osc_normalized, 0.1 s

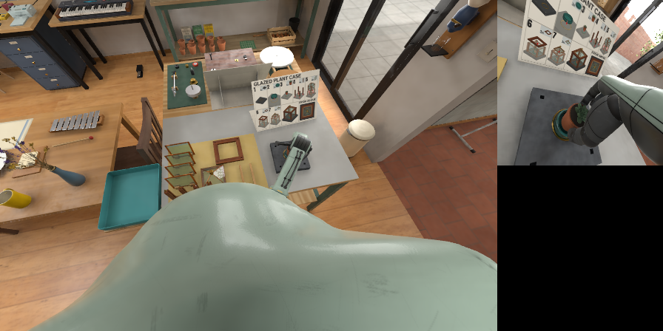R 566 -380 91, 2 -1 -100, 81 -58 2, 33, tips 20 21 148, 20 90 150, 8 55 76, -14 51 67. Camera 93 -15 934, 45 -11 -89, -23 -97 0

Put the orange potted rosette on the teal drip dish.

[0.001, -0.001, -0.021, 0.000, 0.000, 0.000, 0.70, 0.000, 0.000, 0.000, 0.000, 0.000, 0.000, 0.000, 0.000, 0.000, 0.000, 0.000, 0.000]
